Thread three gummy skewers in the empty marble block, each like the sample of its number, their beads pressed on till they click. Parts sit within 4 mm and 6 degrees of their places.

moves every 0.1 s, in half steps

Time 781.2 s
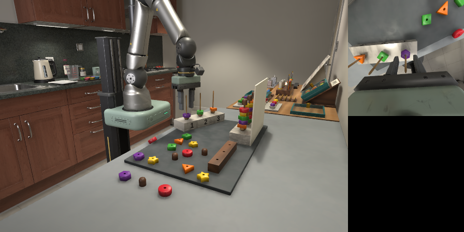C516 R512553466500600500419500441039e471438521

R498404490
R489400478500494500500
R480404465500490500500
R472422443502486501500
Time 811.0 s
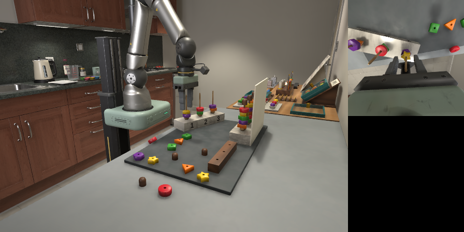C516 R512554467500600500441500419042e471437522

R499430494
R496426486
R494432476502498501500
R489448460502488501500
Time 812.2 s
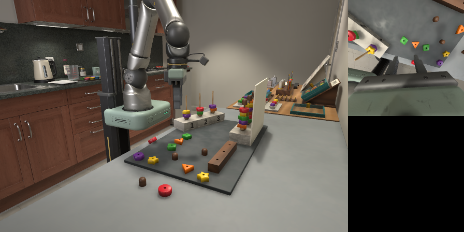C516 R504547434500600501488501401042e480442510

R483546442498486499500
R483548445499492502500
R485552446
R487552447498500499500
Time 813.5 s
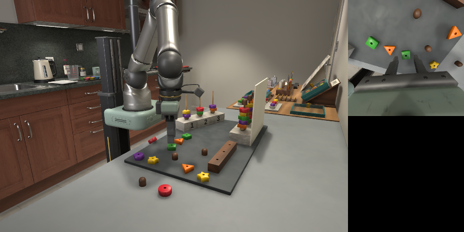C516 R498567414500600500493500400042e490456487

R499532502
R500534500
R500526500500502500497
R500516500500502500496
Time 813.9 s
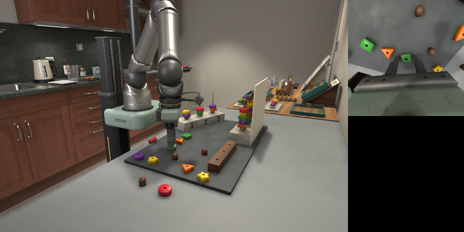C516 R498574414500600500493500400039e491458484

R500508500500500500497
hold
R500500500500500500497
hold
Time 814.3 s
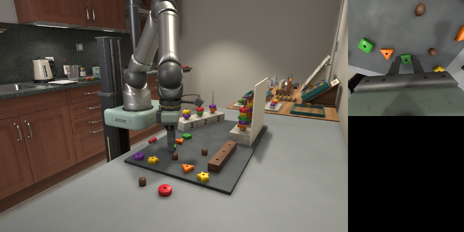C516 R498575414500600500492500400033e491459484

R500500500500500500497
hold
R500500500500500500497
hold
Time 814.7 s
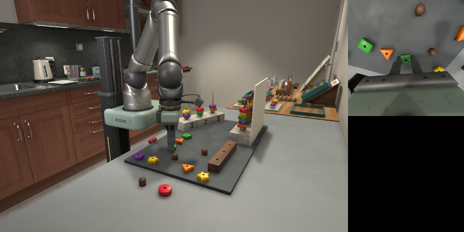C516 R498575414500600500492500400027e491459484

R500500500500500500497
hold
hold
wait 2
R507478511500500500497
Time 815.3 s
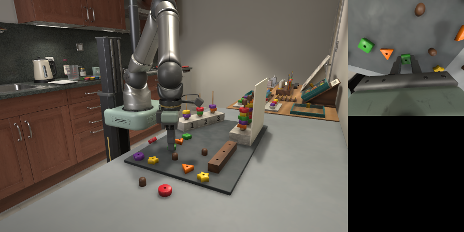C516 R498575415500600501492501400025e491459484

R515456523e502476538
R527444543499502502500
R537442559
R542444569500502500500
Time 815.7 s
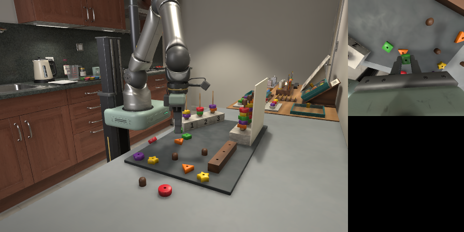C516 R505562425500600500491499400023e491452495

R545448571
R547452572500504500500
R545454574502504501497
R546456577502502501496
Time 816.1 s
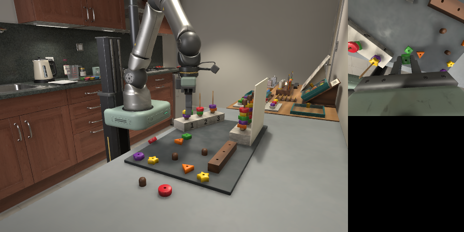C516 R515552441499600500489500401023e486444509

R547458575500502500508
R547460575
R548462576503502500508
R548462576
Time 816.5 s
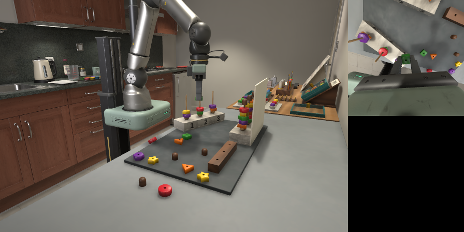C516 R525543458500600500487500401022e478440520

R547462578500502500500
R547462578500502500500
R550464578500504500500
R550466578
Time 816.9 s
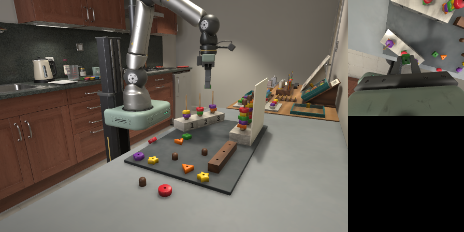C516 R536535475500600499485499401022e472437526

R547466575
R537472559501502498500
R526482540
R515490523
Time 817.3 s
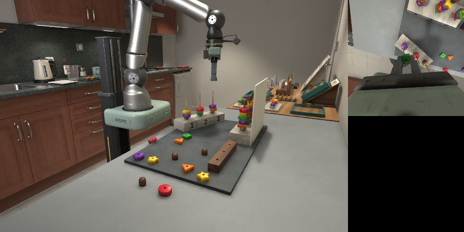C516 R543529487500600500484500401022e470437528

R508496512
hold
R502500501
hold
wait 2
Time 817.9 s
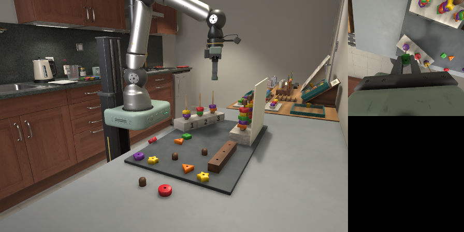C516 R544529488500600500484500401022e470437528

R494526501
R489550504
R493550505
R499538502
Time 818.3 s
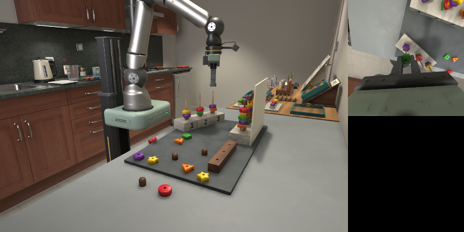C516 R542537489500600500484500401022e472437528

R500528500
R500520500
R500512500
R500506500
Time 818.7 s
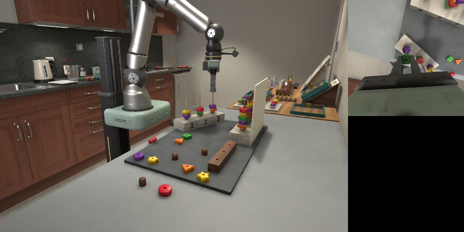C516 R542542489500600500484500401022e474438528

R500502500
hold
hold
R501538498e530508504
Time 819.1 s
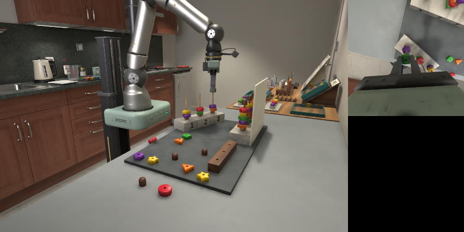C516 R542543489500600500484500401022e475438528

R503574497502500501500e553516502
R503570497
R498542496
R500520500
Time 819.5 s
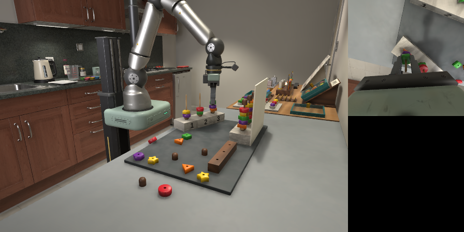C516 R543556488500600501484500401022e484441528

R502508501500500500515
R500502500
hold
hold
